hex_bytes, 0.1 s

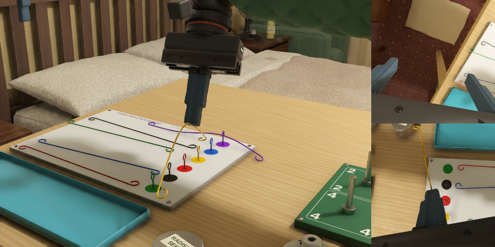R 10 229 633, -16 87 -46, -95 -1 31, 0. L -359 115 910, 0 100 0, 91 0 -42, 110. Camera 329, 0 35 94, 100 0 0

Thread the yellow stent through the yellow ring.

8007FF800800800800FFF7FC8017FD800800800000
